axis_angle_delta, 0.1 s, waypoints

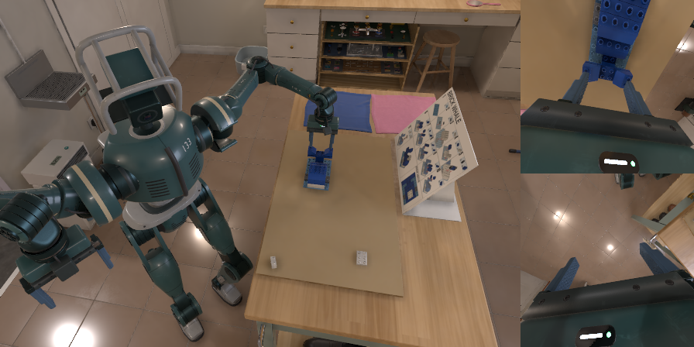R 339 -340 378, 0 0 -100, 0 100 0, 110. L 228 554 111, -1 0 -100, -82 -57 1, 64. Base. Camera 854 -283 1008, -54 45 -71, 68 73 -5

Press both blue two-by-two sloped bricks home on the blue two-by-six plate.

right position: 0.0 0.0 0.0
left position: -0.1 0.1 -0.8; rotation: 0.00 0.01 1.00 0.5
base: 0.0 0.0 0.0
